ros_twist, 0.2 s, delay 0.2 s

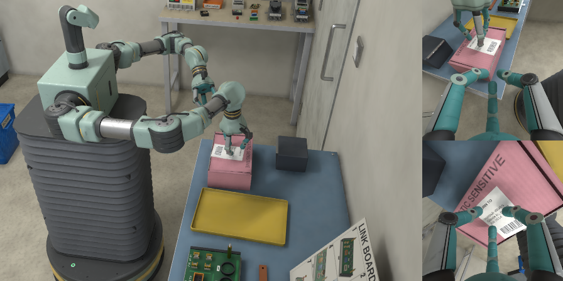R 586 -55 102, 9 7 -99, -97 -20 -10, 41, tips 0 -29 147, 24 14 146, -24 14 147. L 472 91 149, 32 -78 -55, -75 -56 36, 18, tips 0 17 146, 14 -8 147, -15 -9 146. Base. Camera 625 -1232 1055, -8 78 -62, 99 12 3

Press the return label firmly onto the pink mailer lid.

right_twist: {linear: {x: -0.005, y: -0.005, z: -0.005}, angular: {x: -0.11, y: 0.11, z: -0.45}}
right_gripper: {position: 0.044}
right_thumb: {thumb_x: 0.000, thumb_y: 0.000, thumb_z: 0.000}
right_index: {index_x: 0.000, index_y: 0.000, index_z: 0.000}
right_middle: {middle_x: 0.000, middle_y: 0.000, middle_z: 0.000}
left_twist: {linear: {x: 0.000, y: 0.000, z: 0.000}, angular: {x: 0.00, y: 0.00, z: 0.00}}
left_gripper: {position: 0.019}
left_thumb: {thumb_x: 0.000, thumb_y: 0.000, thumb_z: 0.000}
left_index: {index_x: 0.000, index_y: 0.000, index_z: 0.000}
left_middle: {middle_x: 0.000, middle_y: 0.000, middle_z: 0.000}
cmd_vel: {linear: {x: 0.000, y: 0.000}, angular: {z: 0.00}}
